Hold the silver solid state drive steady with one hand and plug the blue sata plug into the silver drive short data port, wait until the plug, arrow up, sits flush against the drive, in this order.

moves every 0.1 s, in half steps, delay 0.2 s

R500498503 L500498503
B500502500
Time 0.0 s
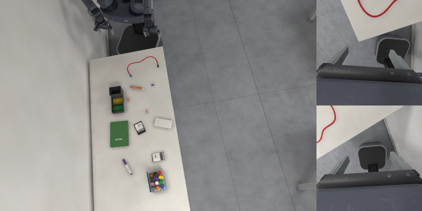C568 R341905574500600500404500528110e296825634 L435924569500600500404500528110e441816630

L498498501 B499506500
B497512500
B496519500
B495526500
B494532500
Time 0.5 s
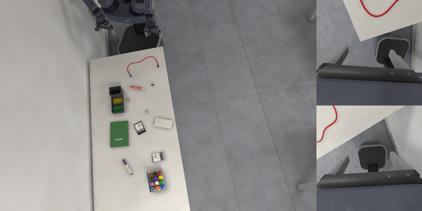C568 R345905574500600500404500528110e301825634 L440924568500600500404500528110e446816629

B492537500
B491542500
B491547501
B490551501
B489556500
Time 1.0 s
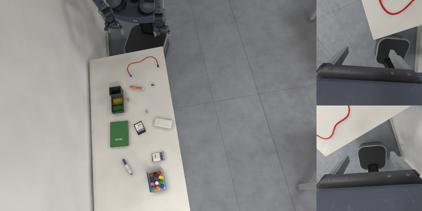C568 R367904572500600500404500528110e322825632 L462924567500600500404500527110e468816628

B488560500
B487564500
B487566501
B487567501
B486570500
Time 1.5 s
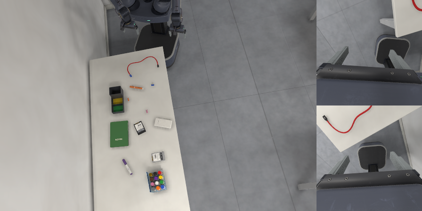C568 R401905569500600500404500527110e356825629 L496924564500600500404500527110e501816625

B485571500
B485572501
B486572501
B486570500
B486571500
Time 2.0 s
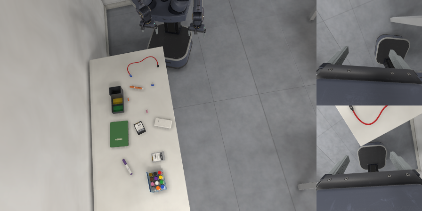C568 R441904566500600500404500527110e395825626 L535924561500600500404500527110e540816622

B486570500
B487566501
B487562501
B488561500
B489556500
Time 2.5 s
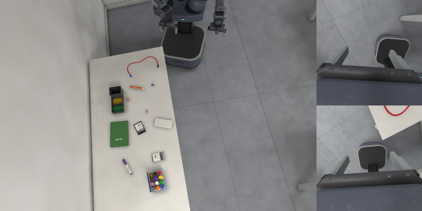C568 R478905563500600500404500527110e433825623 L572924558500600500404500527110e578816619

B490552500
B490548500
B491543500
B493537501
B494532501
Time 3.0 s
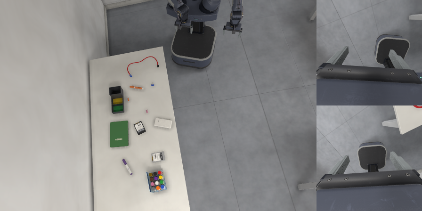C568 R506905561500600500404500527110e460825621 L601924556500600500404500527110e606816617

R498500501 B495524500
B496519500
B497513500
hold
B501502500
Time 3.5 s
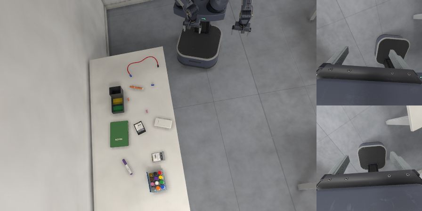C568 R519905560500600500404500527110e473825620 L614924555500600500404500527110e619816616

B505502499
B509504498
B514506497
B519507497
B524509496
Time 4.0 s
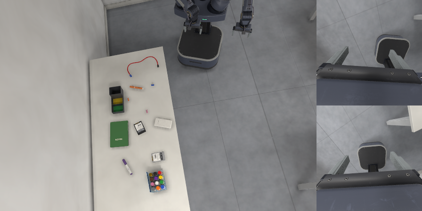C568 R519905556500600500404500528110e474825616 L614924551500600500404500527110e620816612

B527511495
B532513494
B536514493
B540515492
B544517492
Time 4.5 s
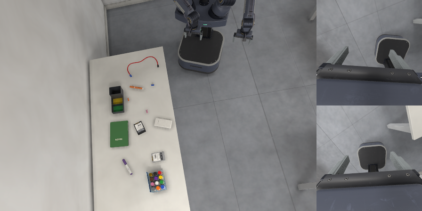C568 R519905539500600500404500529110e475825601 L613924533500600500404500529110e620816593

B548519491
B552520490
B554521490
B556522490
B560523489
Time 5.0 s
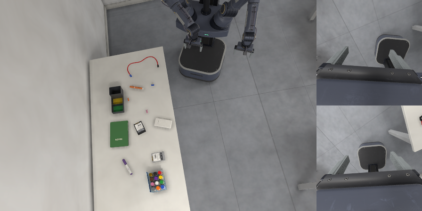C568 R517905512500600500406500533110e475825575 L611924502500600500405500533110e620816563

B561524488
B565525488
B565525488
B567526488
B569527487
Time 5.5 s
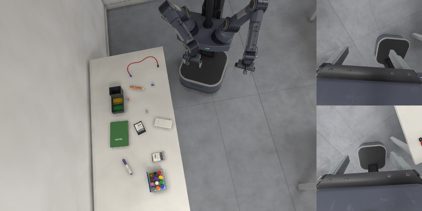C568 R513905477500600500407500537110e474825542 L607924463500600500407500537110e618816523

B569527487
B571528487
B571528487
B569527487
B568526487
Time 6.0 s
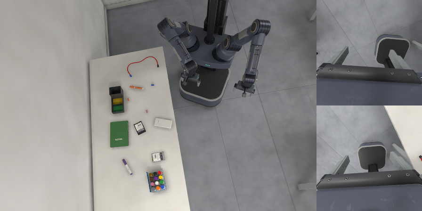C568 R507905438500600500409500541110e472825505 L600924420500600500409500541110e615816479

B569526487
B567526488
B566526488
B563524488
B562524488
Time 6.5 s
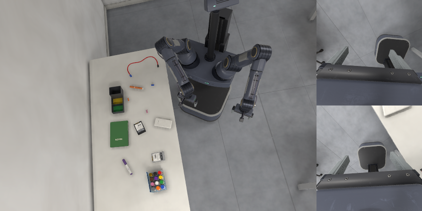C568 R500905401500600500411500546110e467825469 L592924378500600500411500545110e609816437

B558523489
B556522490
B555521490
B552520490
B548519491
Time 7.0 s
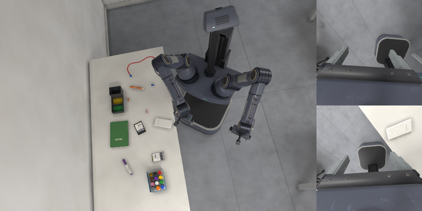C568 R492905369500600500413500549110e462825439 L583924342500600500413500549110e602816401

B545518492
B541516492
B536514493
B533513494
B528511495
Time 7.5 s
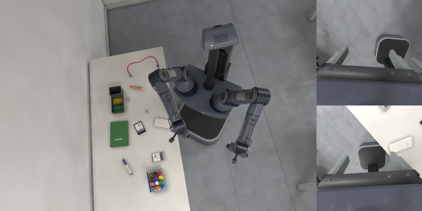C568 R485905346500600500415500552110e457825417 L575924316500600500414500552110e596816374

B524510495
B519508496
B515506497
B510504498
B505502499
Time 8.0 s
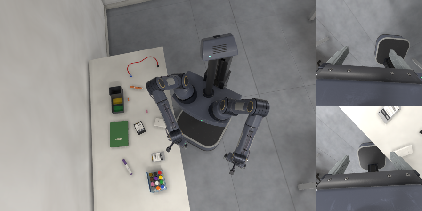C568 R481905334500600500415500553110e455824405 L571924303500600500415500553110e593816360

hold
hold
hold
hold
R483506529500510500494 L466504509497508503500
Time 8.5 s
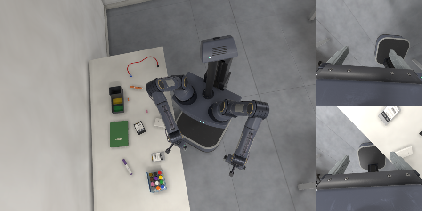C568 R481905333500600500416500554110e455825404 L570924301500600500415500553110e593816358

R465512559500520500487 L429510517491514505500
R455514578502524499500 L406514524489518506500
R451516583500526497480 L398518523489522509500
R448520588502530499500 L388522524488524510500
R445520594502532499471 L381522527487524513500
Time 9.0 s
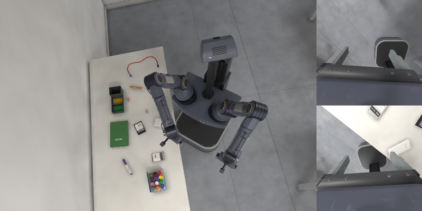C568 R472908347501600500426500567110e452820417 L552927305495600494423500564110e590817356

R443522598502532499500 L376524528489524514500
R439524603502534499491 L373524528489526514500
R439524606502534499500 L375526527490526513500
R436524611502536499492 L372528529489528514500
R434526613502538499500 L376528528490526516500
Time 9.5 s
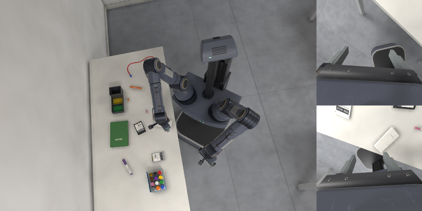C568 R456915374502600501450501587073e453815440 L518934312481597486440500580110e576820346

R436528611502538499492 L384526525491524515500
R434528613502538499500 L391526521493522513500
R431528615502538499494 L397528522494522515500
R431528615502538499500 L401528521494520515500
R434528615502538499494 L403530520496520514500
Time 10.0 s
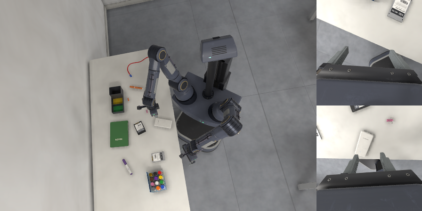C568 R437922404505600500484501599051e461813457 L487942318466593485460500592110e554826339

R434528613502538499500 L403532520496520514500
R436528608502536499497 L406534517496520514500
R436528606502534499500 L414532515494518512500
R439528603502534499500 L423530513496516511500
R443526595500532500500 L439522511498512510500
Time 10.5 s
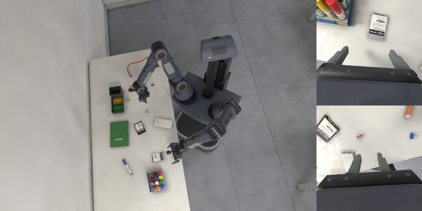C568 R419931434507600498519501598042e462813458 L461952324453588489478500598110e534837337

R443526595500532500500 L455518508499510508500
R446526590502528499500 L478508505
R450526587503528500497 L496502501
R450528587500530500500
R451528586500530500500e439538511
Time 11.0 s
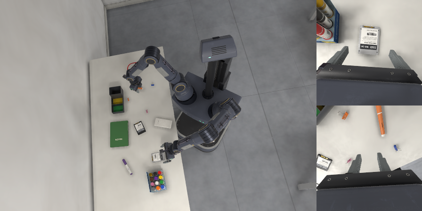C568 R404938459507600496546500589042e448818454 L450956326448585492485500599110e528844335

R450528587500528500500
R450530587500528500500
R451530586500530500500
R453530585500530500500
R455526578498526501500
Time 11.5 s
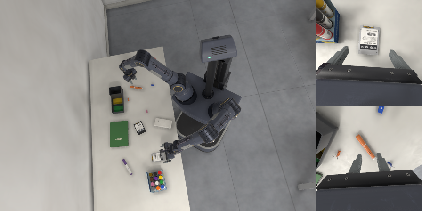C568 R390947482507600494569500572039e431831458 L450956326448585492485500599110e528843336

R458526572498524501500
R463522563500520500500
R470520555500518500500
R477516544501516502500
R482512535501512502500
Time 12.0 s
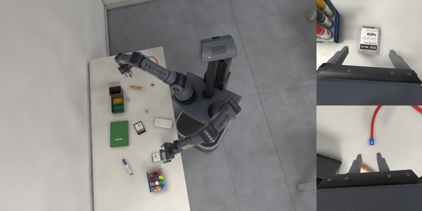C568 R378954501506599491583500556039e420845466 L450956326448585492485500599110e528843335

R491504518
hold
hold
hold
R501498502
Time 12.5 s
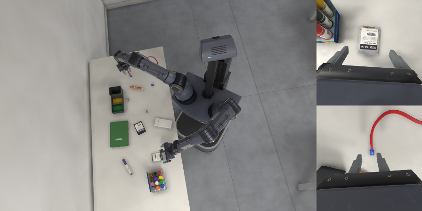C568 R376956506505599491586500551039e418849469 L450956325448585492485500599110e528843335

L503498500
hold
L503496500
hold
L503498500
hold
R507510499500500500496 L497510500500500500488
R513532497 L487530497
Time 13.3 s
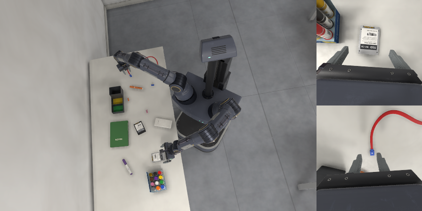C568 R376956506505599491586500551039e418849469 L450955325448585492485500599110e529843335

R516546495500500500493 L485542497500500500480
R513542497 L490540498
R510532500 L496530498500500500486
R506522501 L499522498
R503512500 L502512499
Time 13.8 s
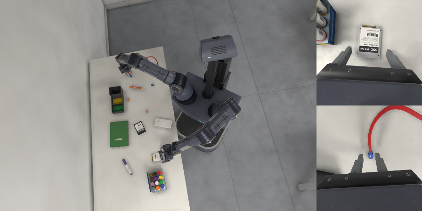C568 R378965505506599491586500551032e416854470 L447964325448585492485500599086e522850335

hold
R503498500498500501497
hold
R503498500500500500500 L503498500498500501471
hold
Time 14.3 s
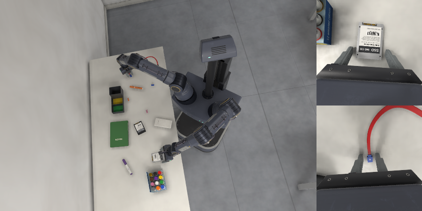C568 R379967505505599491586500551032e416855471 L447967325448585492485500599086e521851335

R500498500500500500471
hold
R503498500
hold
hold
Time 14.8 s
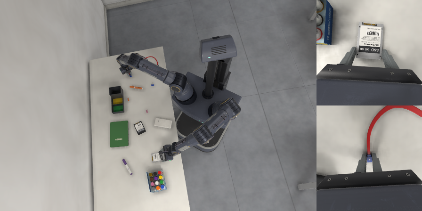C568 R378967505505599491586500551014e416855470 L447967325448585492485501599069e521851336

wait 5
R503496500
hold
hold
hold
R504478499
R506458498500498500500
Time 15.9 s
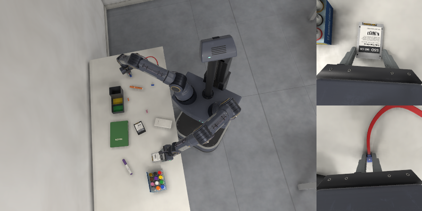C568 R379967505505599491586500551014e416855470 L447967325448585492485501599068e521851336

R507440497
R509430495
R509422495500498500500
R512414493501498502500
R515404493504498502500
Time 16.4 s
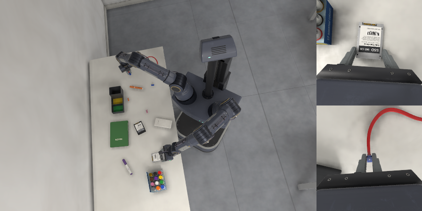C568 R380953504505599491585500552014e422844467 L447967325448585492485501599068e521851336

R515392490504496502500
R515382490505496503500
R517374489507496505500
R518366488508496504500
R521366488508496504500
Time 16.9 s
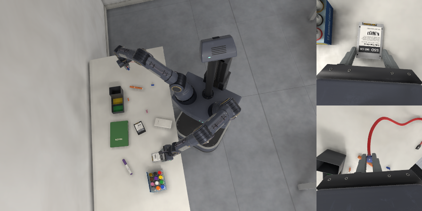C568 R383925501502600496584500555014e437826461 L447967325448585492485501599068e521851336

R520360486509494505500
R521358485511494507500
R520364486511494507500
R520368486509496508500
R518376488509496508500
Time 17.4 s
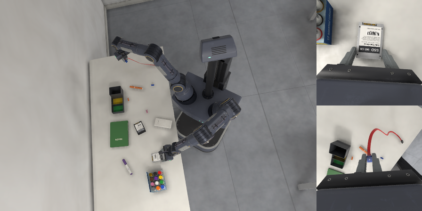C568 R388888497497600505581500559014e460813458 L447967325448585492485500599068e520851336

R518380488511494507500
R516392487509494505500
R515402490507496505500
R514418491505498506500
R511436494505498503500
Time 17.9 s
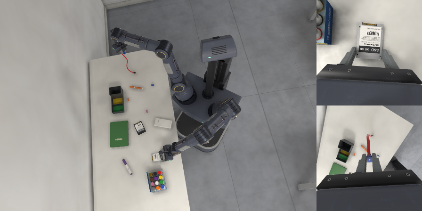C568 R392856494489599513578500562014e472811460 L447967325448585492485501599068e520851336

R507462497504498502500
hold
hold
hold
hold
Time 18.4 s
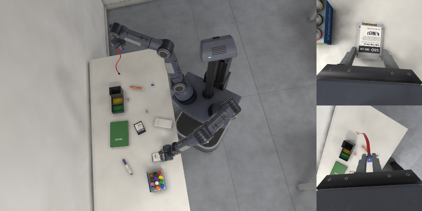C568 R394844493487598516577500563014e473811460 L447967325448585492485501599068e520851336

hold
hold
hold
hold
hold
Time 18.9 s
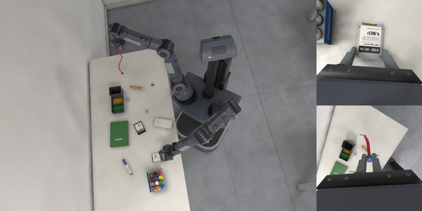C568 R394845493487598516577500563014e473811460 L447967325448585492485501599068e520851336

hold
hold
hold
hold
hold
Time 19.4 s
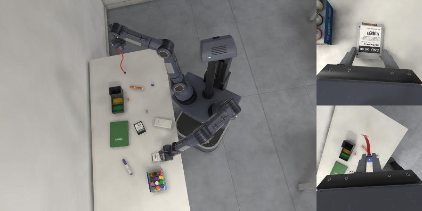C568 R394845493487598516577500563014e473811460 L447967325448585492485501599068e520851336

hold
hold
hold
hold
hold
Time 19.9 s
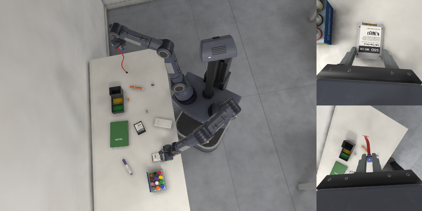C568 R394845493487598516577500563014e473811460 L447967325448585492485501599068e520851336

hold
hold
hold
hold
hold
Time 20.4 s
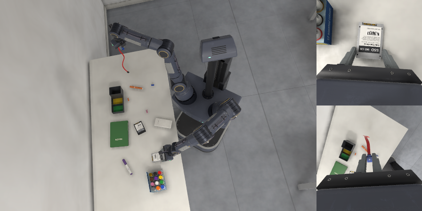C568 R394845493487598516577500563014e473811460 L447967325448585492485501599068e520851336

hold
hold
hold
hold
hold
